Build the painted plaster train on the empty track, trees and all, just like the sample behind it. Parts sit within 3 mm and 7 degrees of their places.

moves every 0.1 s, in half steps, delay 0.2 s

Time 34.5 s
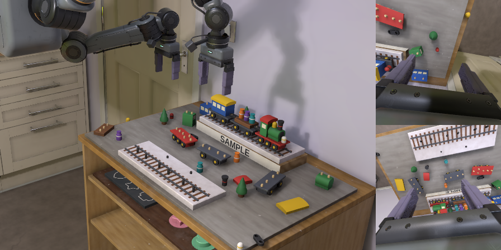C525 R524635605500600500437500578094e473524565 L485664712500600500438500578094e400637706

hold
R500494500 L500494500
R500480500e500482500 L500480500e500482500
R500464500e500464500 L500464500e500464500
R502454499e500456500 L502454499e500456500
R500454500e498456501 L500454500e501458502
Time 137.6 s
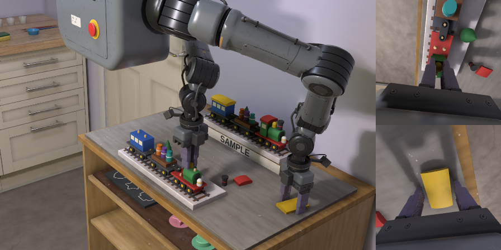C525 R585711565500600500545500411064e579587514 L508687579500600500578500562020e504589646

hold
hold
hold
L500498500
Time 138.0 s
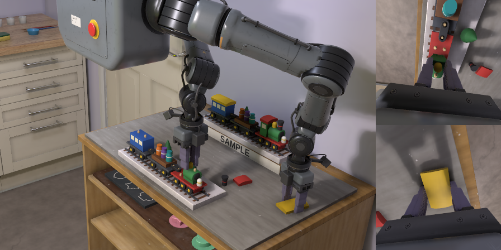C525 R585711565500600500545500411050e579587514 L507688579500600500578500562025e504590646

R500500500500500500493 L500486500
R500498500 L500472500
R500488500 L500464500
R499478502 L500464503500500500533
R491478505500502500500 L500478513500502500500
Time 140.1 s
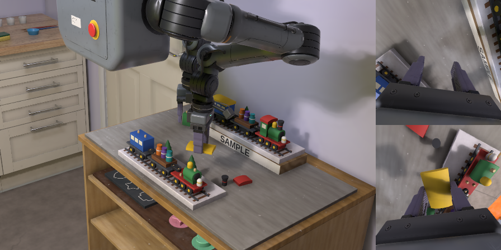C525 R513684604500600501465501406049e575588568 L508688663500600500600500491058e469572703

R394490558500536500500e408492603 L498516620500532500500e450508521
R393494555500536500500e409512581 L499514610501530498500
R396498552500534500500e409522565 L501512591501526498500e475506508
R406498550502532501500 L501510565500518500500e481514505
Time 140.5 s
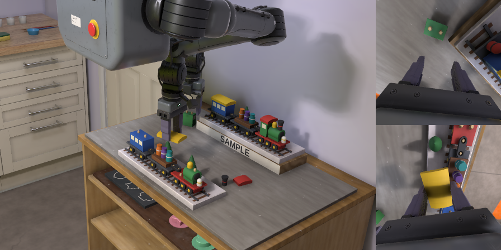C525 R490681616501600500441500419049e557584595 L508692690500600500594500467058e456575710

R419500542502526501500 L500508538500510500500
R443508529500518500500 L502504517
R466512516500512500500
R488508508
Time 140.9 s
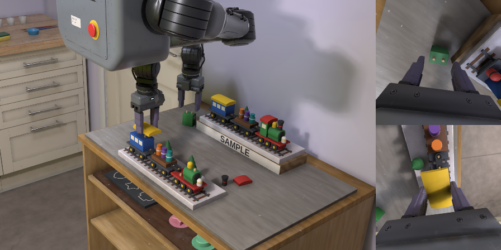C525 R470681627500600500424500434049e538589607 L508694703500600500590500456058e452576711

R497504503
L500500500500502500500
hold
hold
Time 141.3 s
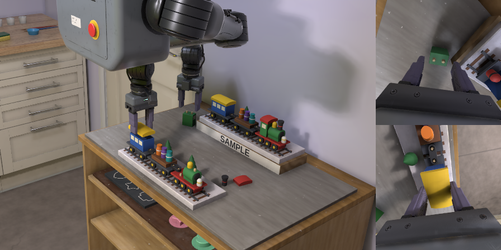C525 R468683628500600500422500437049e534590609 L508694703500600500590500456058e452576711

R502504501 L503520500
R500508503 L503538500
R500512500 L500544500
R499512502 L500542503
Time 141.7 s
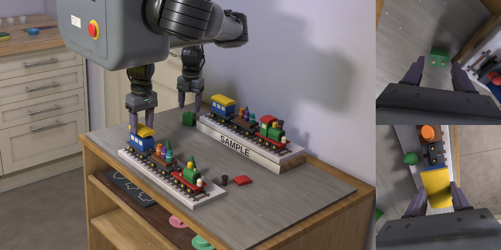C525 R468684629500600500422500437049e534591609 L508697703500600500589500455058e453577711

R500514500 L500530500
R500512500 L501516498
R500508500 L500508500
hold
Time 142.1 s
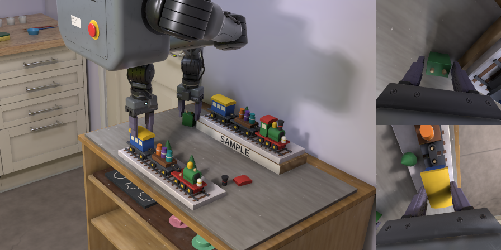C525 R468687629500600500422500437050e533592609 L508704703500600500589500455058e455583709

R500504500
hold
R500500500
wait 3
R500500500500500500510 L500500500500502500479
R500500500500500500509
hold
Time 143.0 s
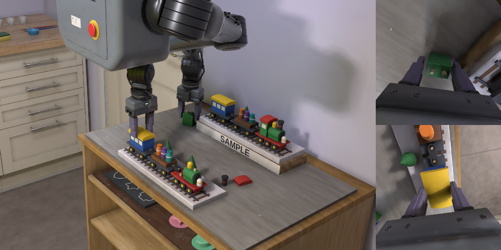C525 R468687629500600500422500437049e533592609 L508705703500600500589500455058e455584708

hold
hold
hold
hold
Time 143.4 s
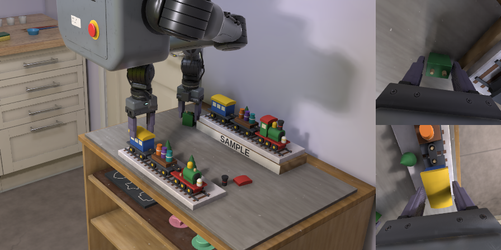C525 R468687629500600500422500437058e533592609 L508705703500600500589500454058e455584708

hold
L500500500500500500493
R500490500
R500478500
R500470500
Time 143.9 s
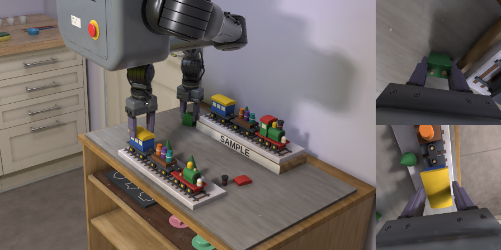C525 R468686629500600500422500437058e533592609 L509705703500600500589500454043e455584708

R500468500500500500506e504472508 L500498500
R511478496e512472504 L500488500
R525492492500502500500e523486493 L500474500
R547500484500504500500 L500458490500496500500
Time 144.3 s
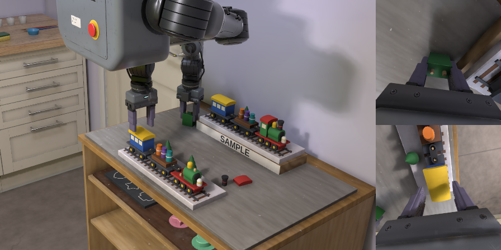C525 R468680629500600500422500437058e534589610 L508705703500600500589500454043e455584708

R571500476500504500500e568480470 L500444477500492500500
R595504466500506500500e581460463 L499448450500486500500
R608508462500508500500e588464448 L498462426500480500500
R610514460499508502500e591478432 L497476402499474502500
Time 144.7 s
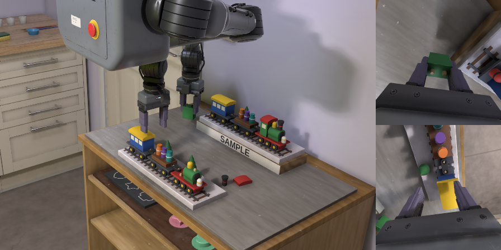C525 R481680624500600501421500439064e543585606 L508695699501600500591500458043e453579710

R610518460499506502500e589498415 L497480387499470502500
R612518460500506500500e581504406 L496480381500468500500
R611520459500508500500 L496480381500466500500
R612530460498508499500 L496478381499466502500
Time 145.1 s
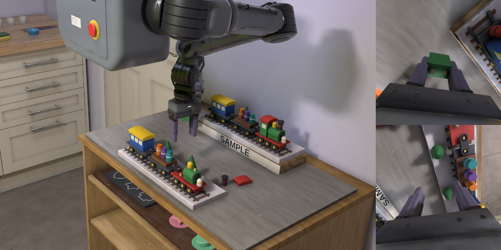C525 R505683615500600500417500444064e563580591 L507689677500600500598500478043e454578710

R611540462498506499500 L496480381499468502500
R611548462500506500500e541500412 L495480383500468500500e565518458
R608552462500508500500e531500417 L496480381500466500500e578508448
R595546466501506498500e522512425 L498478382500466500500e586498436
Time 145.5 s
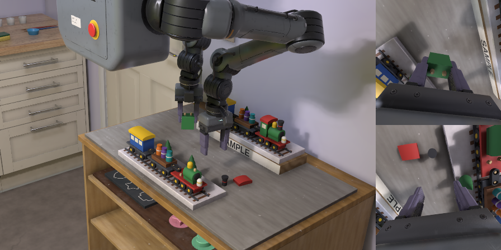C525 R527689607500600499415500448064e577580570 L506685653500600500600500500043e464583704

R574538472501504498500e513520433 L497478384500466500500e592484425
R549526484500504500500e505522453 L495480383499466502500e595472412
R526516493e501518473 L497480384499466502500e587474403
R510508498e500510487 L495478383500466500500e577476395
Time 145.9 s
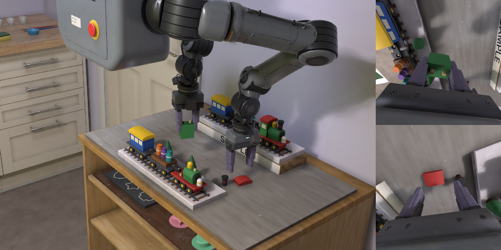C525 R549700599500600500412500452064e582582553 L505679623501600500596499529043e483582690

L495478383500468500500e564488392
L497482392499470502500e545504403
L497484405499472502500
L497494431500480500500
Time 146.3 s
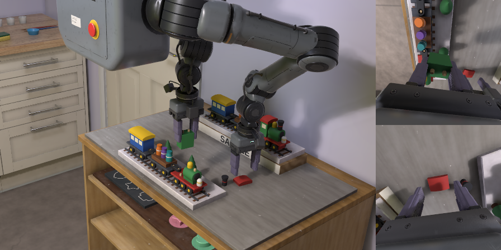C525 R551701598500600500412500453064e582585549 L504675597500600500586500551043e500578667

L498508458500488500500
L500508482
L501502493498498499500
hold
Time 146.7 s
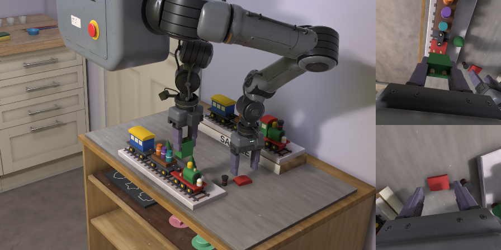C525 R551701598500600500412500453064e582585549 L503675584499600500578500562043e505581653

hold
R499508502 L499524504
R499516502 L498546506
R499522502 L496554505
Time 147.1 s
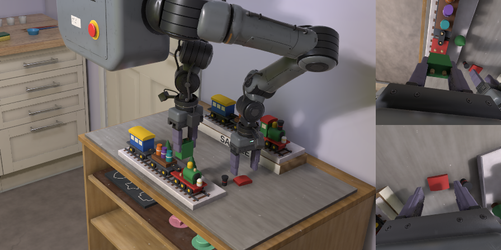C525 R551701598500600500412500453064e582585549 L504675584500600499578500563043e505581652

R500526500 L500550500
R500528500 L503536497
R501528498 L504520495
R500522500 L503514497
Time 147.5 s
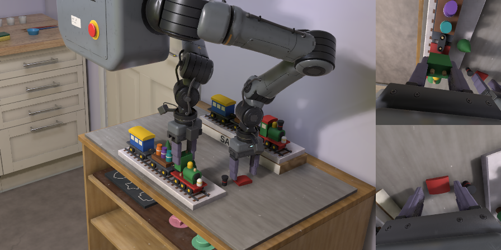C525 R551707598500600500412500453064e581588550 L503687584500600500578500563043e503588652

R500514500 L500512500e494516501
L500512500e492522501
R500502500 L500512500e490522502
Le493514502
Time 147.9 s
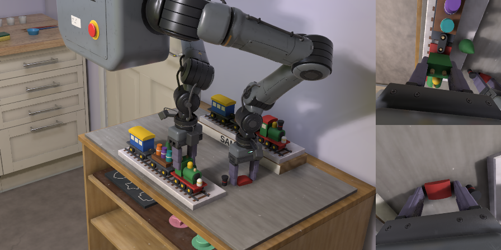C525 R551711598500600500412500453064e580591551 L504690584500600500578500562043e502591651

hold
hold
R500500500500500500479 L500502500502500501510
L500502500500500500509
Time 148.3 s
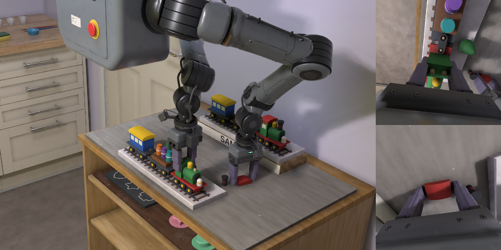C525 R551711598500600500412500453064e579591551 L504691584500600500578500563043e501594651

L500502500500500500500
hold
hold
hold
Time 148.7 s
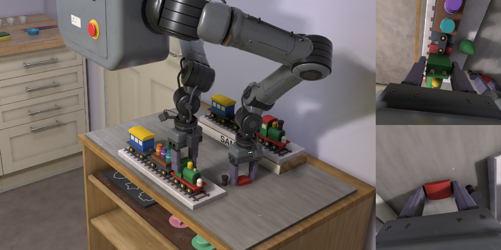C525 R551711599500600500412500453054e579591551 L504692584500600500578500563052e501594651

L500498500
R500500500500500500493 L500486500
L500470500
L500454503
R500498500 L500444500
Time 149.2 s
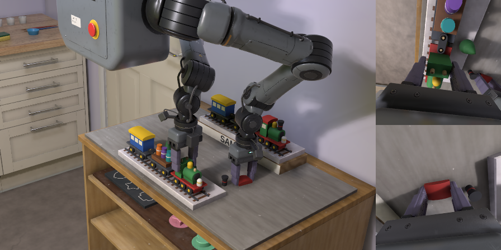C525 R551711598500600500412500453049e579591551 L504690584500600500578500563052e501593651

R500488500 L500458503e509470505
R498472499 L495478509e508470506
R491452498500498500500 L486490530e502468523
R479440494 L477498554e492474545
